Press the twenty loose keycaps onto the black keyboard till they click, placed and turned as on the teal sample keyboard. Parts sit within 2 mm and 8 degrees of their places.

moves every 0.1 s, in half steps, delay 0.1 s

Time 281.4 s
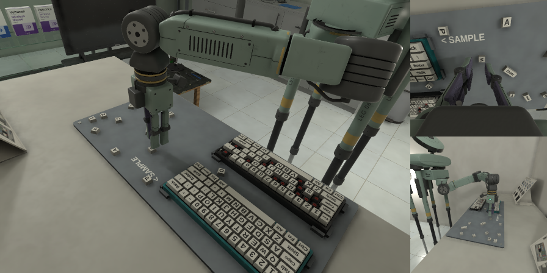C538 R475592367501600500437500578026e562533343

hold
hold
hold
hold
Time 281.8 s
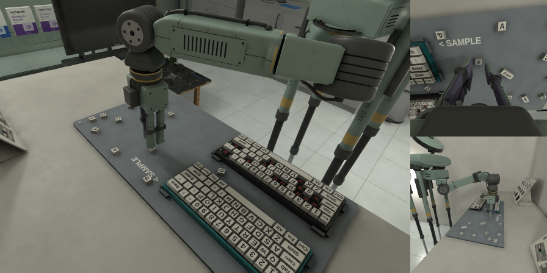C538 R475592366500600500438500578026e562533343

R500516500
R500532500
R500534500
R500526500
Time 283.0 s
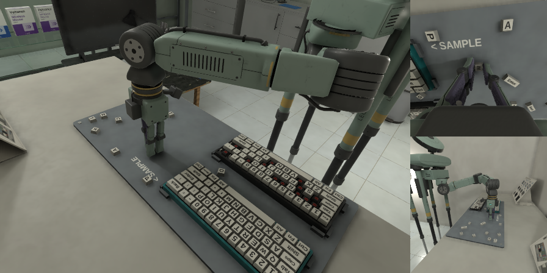C538 R475599366500600500437500578016e561537342

hold
hold
R504478500500502500500
R512458495500506500500e515476502
R536454484500516500500e541476493
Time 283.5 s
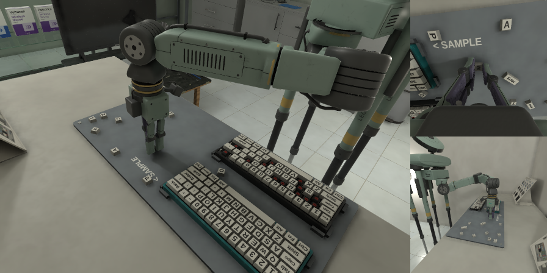C538 R477594366500600500440500580016e563535342

R563464473500530500500e564486483
R591476459500544500500e593494476
R609488451500554500500e615508474
R619498447501558498500e622520478
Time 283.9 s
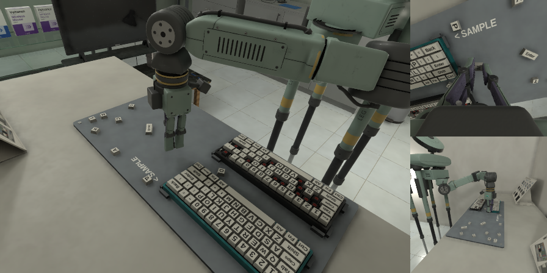C538 R497589357499600499471500596016e582534337

R621502446501560498500e624524486
R621502446501560498500e624528495
R618502448501558498500e618530506
R616502448501558498500e616534514
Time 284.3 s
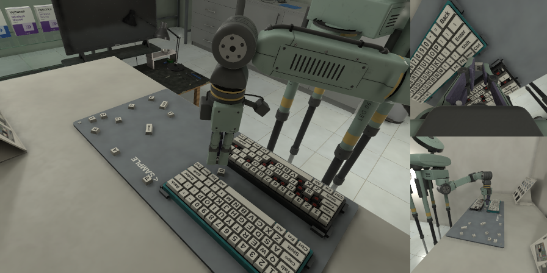C538 R523589345499600500515500599016e609539336

R620502445501560498500e615534523
R619504447499560497500e610522533
R618504448499558497500e607502546
R605504455501552498500e589504545
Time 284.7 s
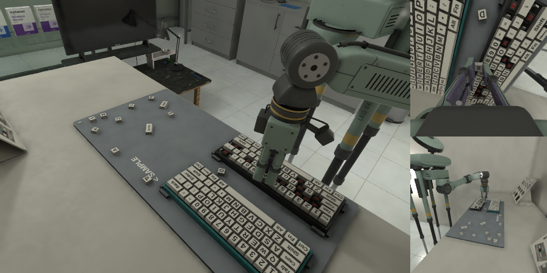C538 R546590335500600500551500586016e634544344

R586502461501544498500e571498541
R562504470500532500500e550484537
R543502480498520499500e531484526
R522500489498510499500
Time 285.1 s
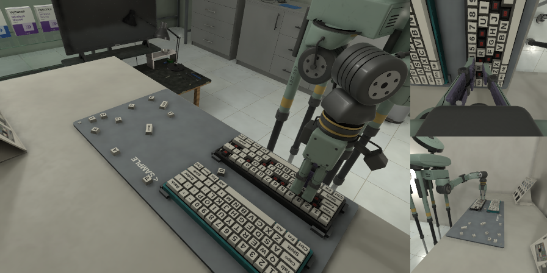C538 R560590329499600500571500571016e647543352

hold
hold
hold
hold
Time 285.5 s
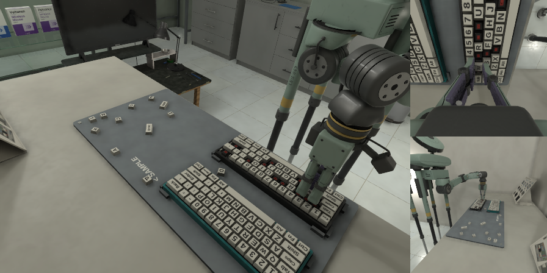C538 R561590328500600500572500570016e647543352

R500506500
R500512500
R500514500
R500512500
hold
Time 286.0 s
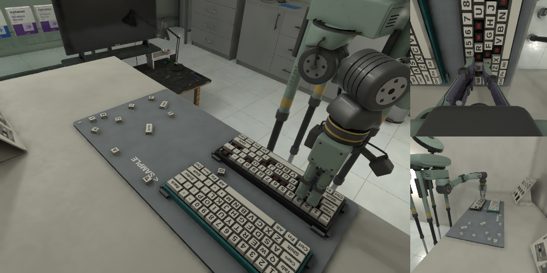C538 R561593328500600500572500570016e647544352

R500504500500500500505
hold
hold
hold
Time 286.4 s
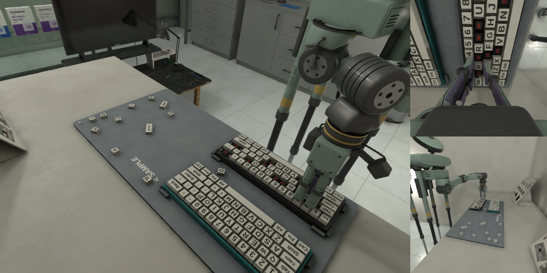C538 R561593328500600500572500570021e647545352

hold
R500494500
R499490502500502500479
R499492502
R500498500
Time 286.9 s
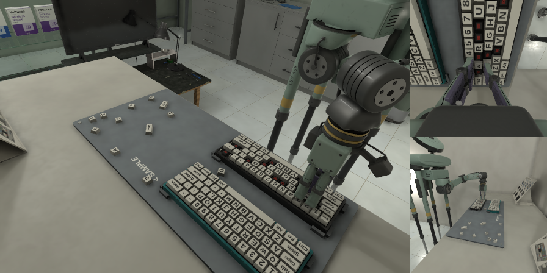C538 R561592328500600500572500569018e647544352

hold
hold
hold
R500502500
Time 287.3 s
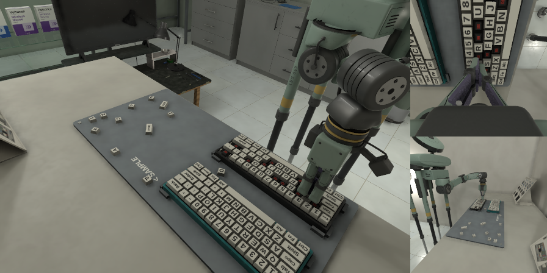C538 R561592328500600500572500569000e647544352

R500510500
R500518500
R500520500
R500520500
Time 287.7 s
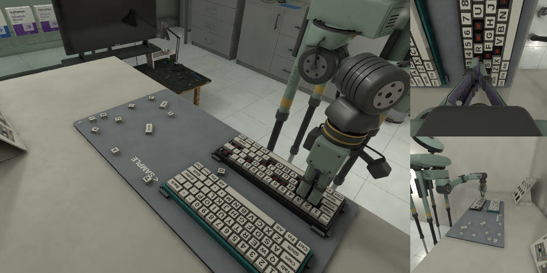C538 R561594328500600499572501569000e648546351

R500526500e500504500
R500528500
hold
hold
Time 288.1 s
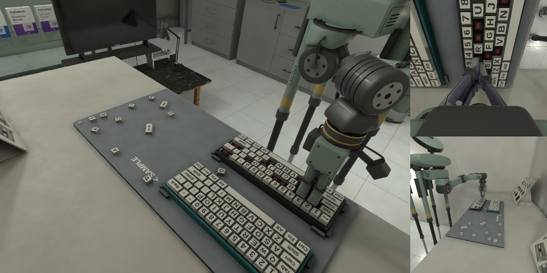C538 R561594328499600499572501569000e648545352

R498508499
R496488500503500499520
R476480503
R452480508
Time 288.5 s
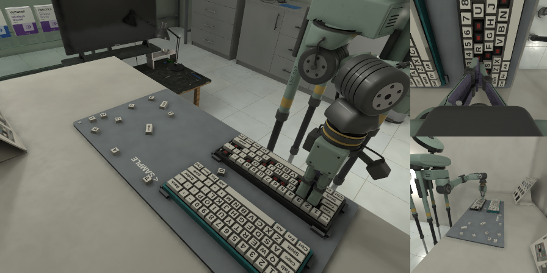C538 R559592328500600500572500569012e646544350

R423490512e433478463
R396496515e411476455
R386500517500502500500e397482455
R380500518e388488459
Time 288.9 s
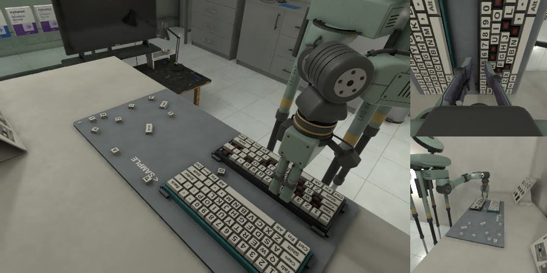C538 R542591331500600500572500569026e627540341

R377502519e386490467
R373502519
R378502517499502502500
R378502517e383496492
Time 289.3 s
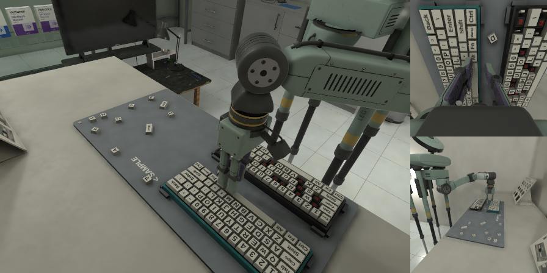C538 R512591336500600501573499568026e601539335

R376502518499502502500
R380502518
R393504516
R412504511e415504517
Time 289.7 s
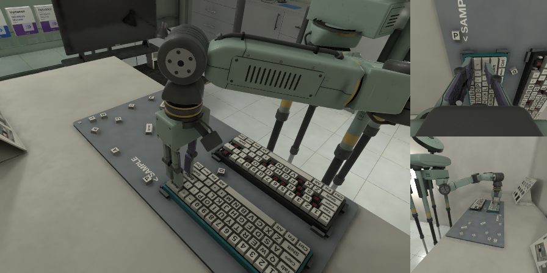C538 R488591339500600501574499567026e575539337

R436502508499502502500e438498516
R456500505
R478500502
hold
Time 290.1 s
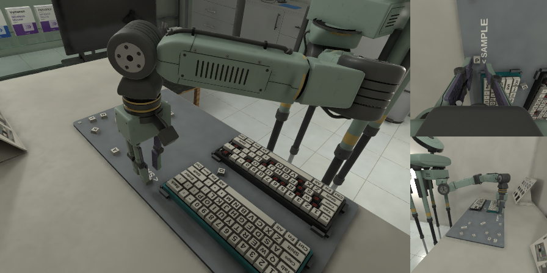C538 R475592341500600500575499567026e565539340

hold
hold
hold
R501516498
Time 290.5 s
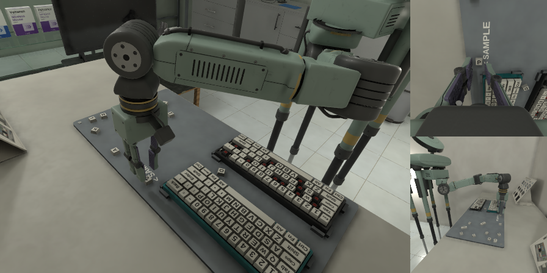C538 R475592341500600500574500567026e566539340

R503532499
R502534501
R502526501
R500516500
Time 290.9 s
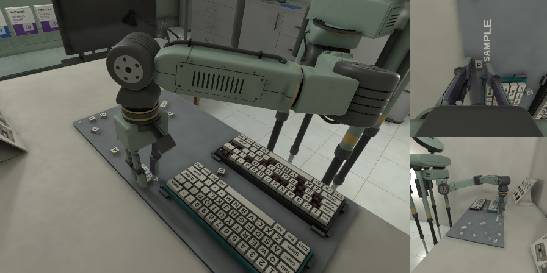C538 R476598341500600500574500567026e566543339

R500510500
R500504500
hold
R500500500500500500487
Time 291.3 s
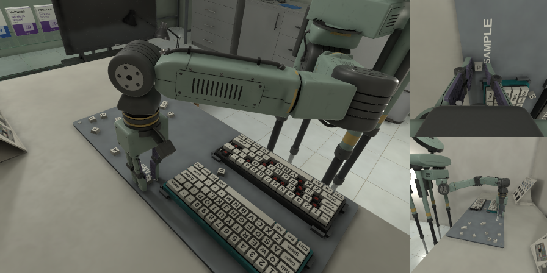C538 R476599341500600500574500567026e566544339

hold
hold
hold
hold
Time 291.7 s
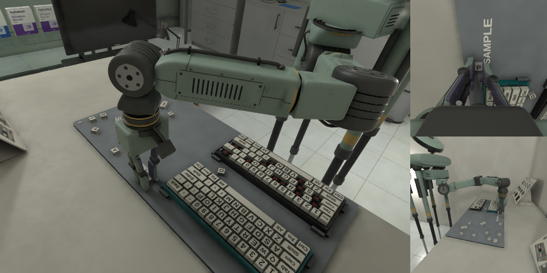C538 R476599341500600500574500567016e566544339

hold
R504478500500498500500
R512458502500492500500e510472503
R535452508500472500500e530464499
R560462515500452500500e557466493
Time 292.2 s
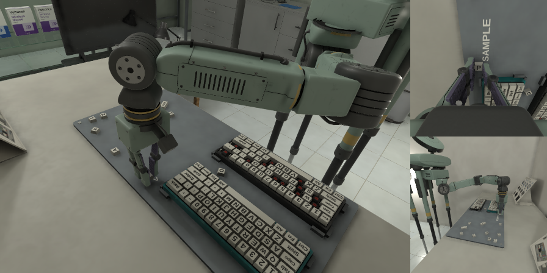C538 R479593342500600500568500573016e569539339

R589476522500432500500e584468489
R606490527501416498500e605468492
R614496529501408498500e610468499
R614502529501408498500
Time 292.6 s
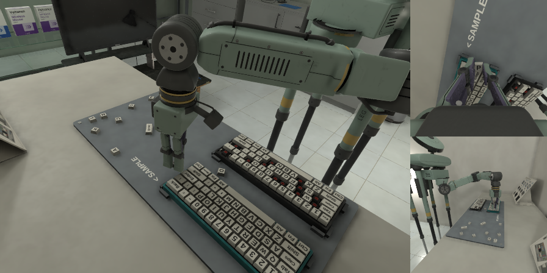C538 R497589346499600499524501597016e591532337

R617504528503408499500e613498506
R614502529503412499500e611502511
R605504526501418498500e600490521
R589504522501430498500e584500521
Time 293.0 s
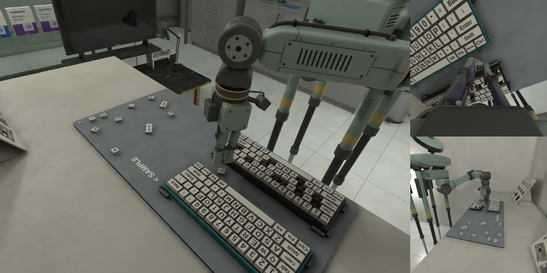C538 R522590352499600499459500591016e614530340

R560504515503452499500e559522510
R541502509503466499500e538520505
R520502504501482498500
hold
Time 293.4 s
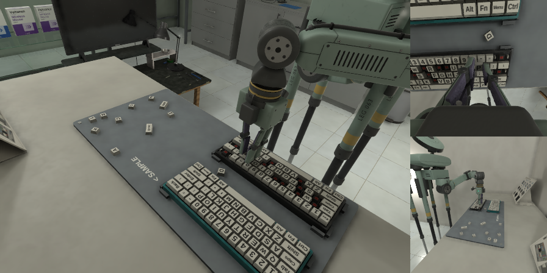C538 R534590355499600500431500572016e624533342

hold
R500500500
hold
hold
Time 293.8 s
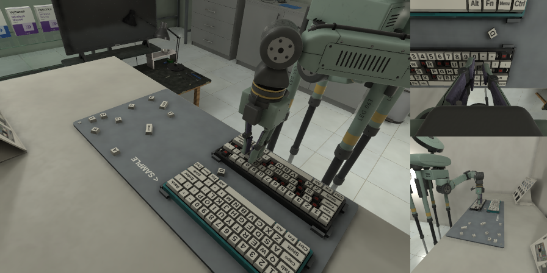C538 R534590355500600500431500572016e624533342

hold
R499506502
R501512503
R501514503
R502510501
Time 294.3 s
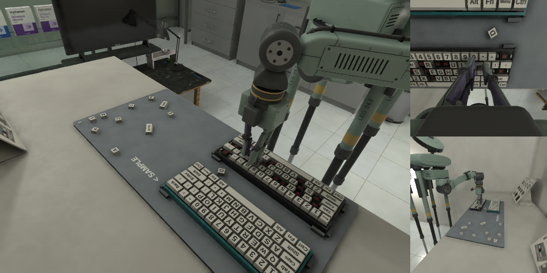C538 R535593356500600500431500572016e624534342

R500506500
R500504500500500500505
hold
hold
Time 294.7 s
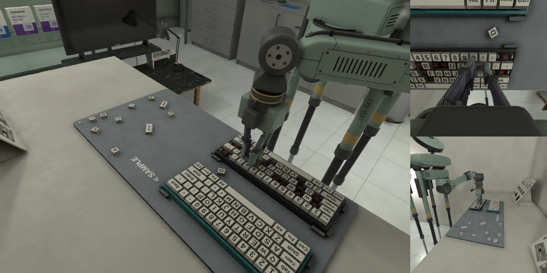C538 R535593356500600500431500572021e624534342

hold
hold
R500494500
R498490499500500500479
hold
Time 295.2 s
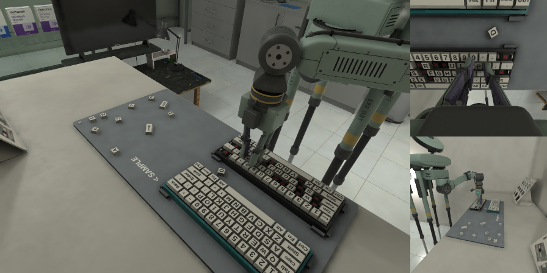C538 R535593356500600500431500572021e624534342

R500498500
hold
hold
hold
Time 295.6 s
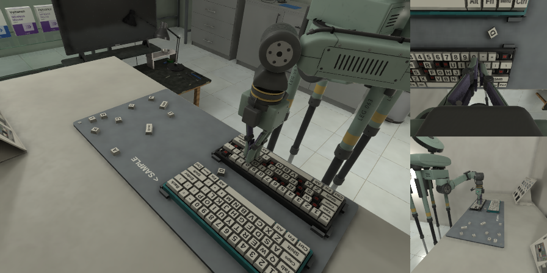C538 R534592356500600500431500572000e624534342

hold
R500510500
R500518500
R500520500
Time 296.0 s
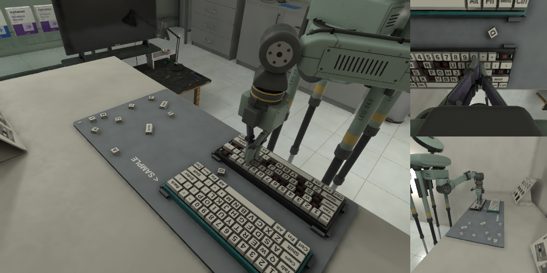C538 R534594356500600500431500572000e624535341

R500520500
R500526500
R500528500
R500528500
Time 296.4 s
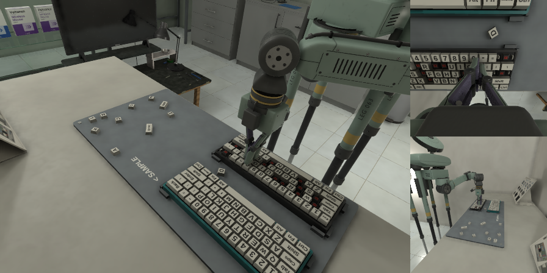C538 R534594356500600500431500572000e623535341

hold
hold
R500506500
R496488500502500501520e500490504
R477480501
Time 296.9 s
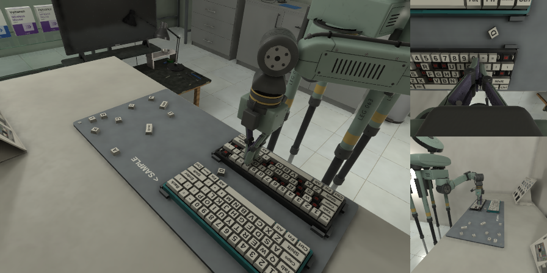C538 R534594356500600500431500572000e623534342

R454480504
R425490507
R404498509
R391500511e386488487
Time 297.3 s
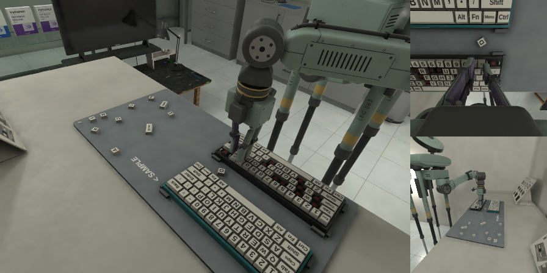C538 R522591357500600500431500572026e608532338

R381498512e379488495
R382500510e382496503
R380502511
R380502511
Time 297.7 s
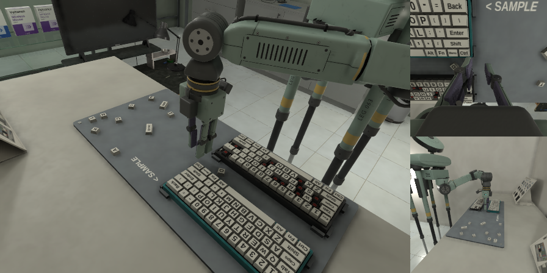C538 R493591360501600501431500572026e581531338

R382502510
R382502510e390508533
R384504511e393508541
R396504511
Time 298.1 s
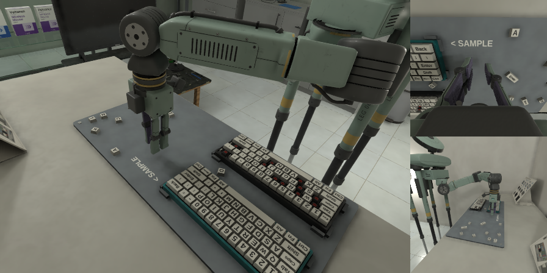C538 R471591362501600501431500572026e556534345

R414504507
R436502504
R458502502
R479502500
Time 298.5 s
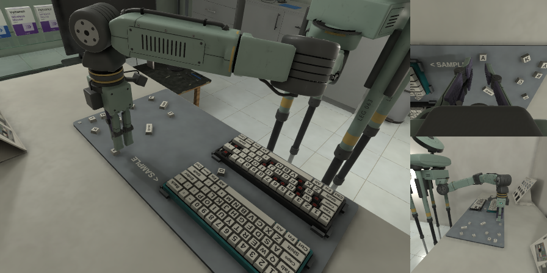C538 R454592364501600501431500572026e543537353

hold
hold
hold
hold
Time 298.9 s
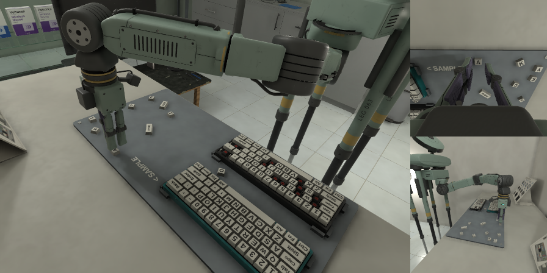C538 R452592364500600500431500572026e542537353

R499514497
R499528497
R501534498500502500500e500510496
R500526500
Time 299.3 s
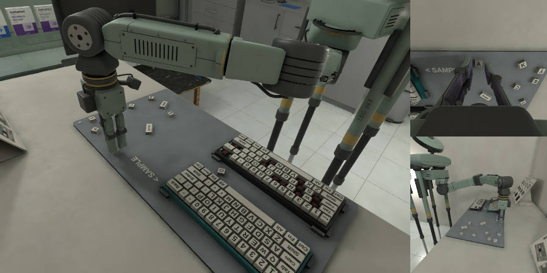C538 R452597363500600500431500572026e542539352

R500514500
R500510500
hold
hold
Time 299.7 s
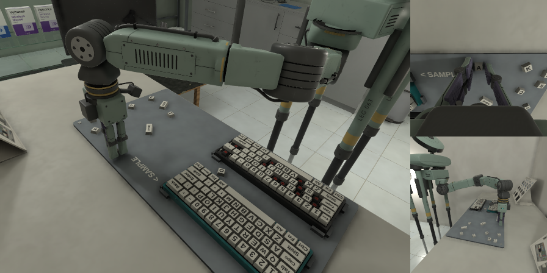C538 R452599363500600500431500573026e542540352

R500500500500500500487
hold
hold
hold
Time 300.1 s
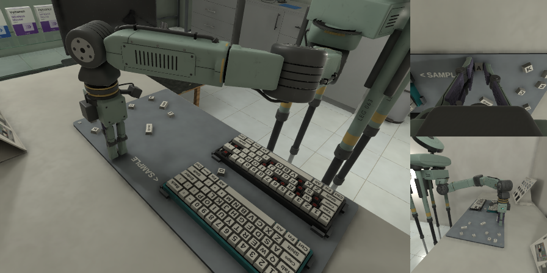C538 R452599363500600500431500573016e542540352

hold
hold
R504478500
R513458498
R536454488
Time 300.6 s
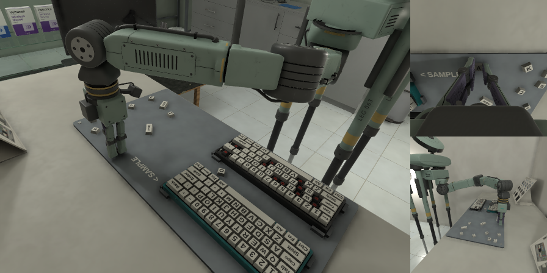C538 R454595363500600500431500573015e543538351

R563464480e559470471
R592476471e587472459
R612488466e608480454
R621498464e615488458
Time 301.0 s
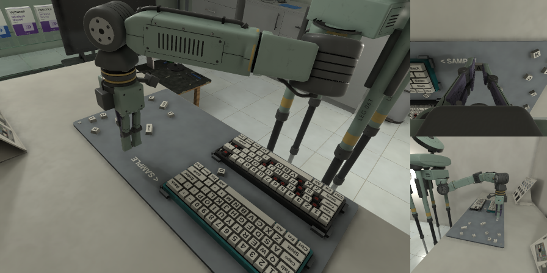C538 R469589358499600500431500573015e562533343

R623500463e620492466
R621500464e618494476
R621500464e618498485
R621502464e620500493
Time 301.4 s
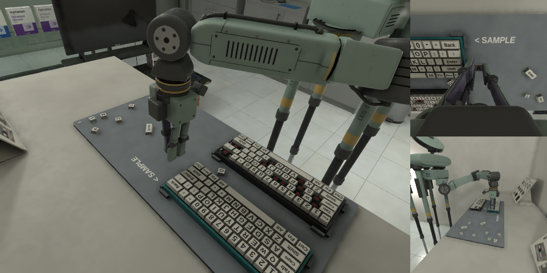C538 R495589350499600500431500573015e588531338

R623502463e623502501
R621502464e619506511
R623502463e622510519
R623502463501498498500e618514526
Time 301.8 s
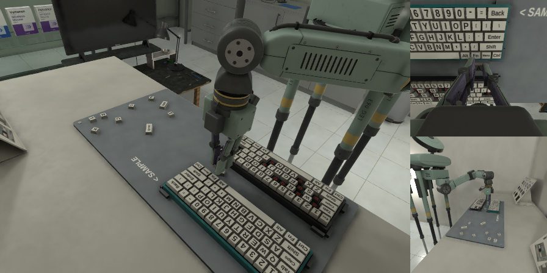C538 R524589342499600500431500573015e615532340

R623502463e616518534
R623504463e611520543
R621504464e604518551
R609502469e591518550
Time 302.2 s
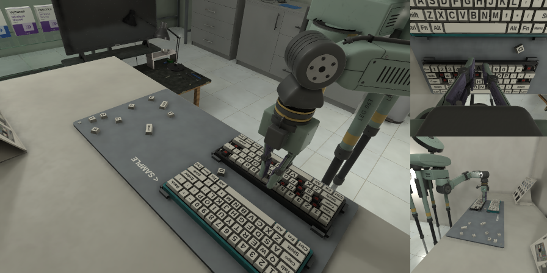C538 R548590335499600500431500572015e640536349

R587502475e568516542
R563502480e544510531
R544502486e527504522
R523502492
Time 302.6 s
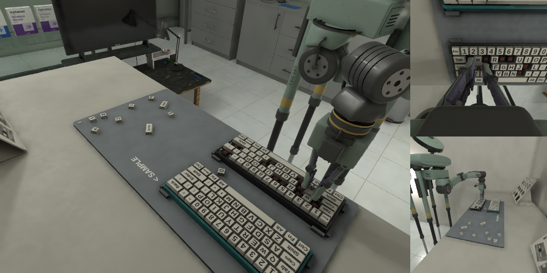C538 R565590330499600500431499572015e652539357

hold
hold
hold
hold
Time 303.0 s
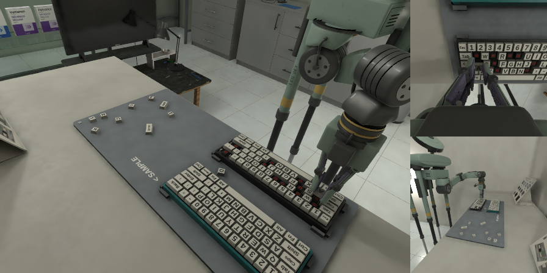C538 R567590329500600500431500572015e652539357

R498506499
R499512497
R501514498
R500510500
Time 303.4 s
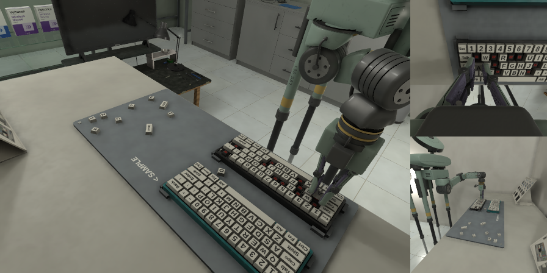C538 R567593329500600500431500572015e652540357

R500506500
R500504500500500500505
hold
hold
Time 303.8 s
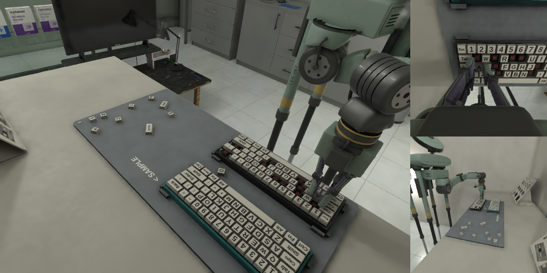C538 R567593329500600500431500572020e652541357

hold
hold
R500494500
R499490502500500500479
hold
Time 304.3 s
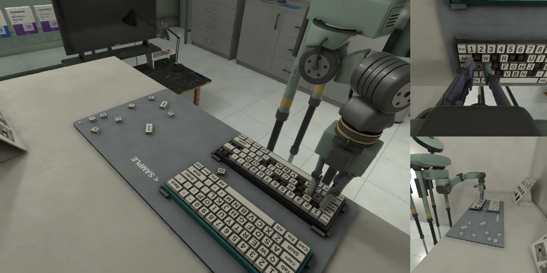C538 R567592329500600500431500572020e652540357

R500498500
hold
hold
hold
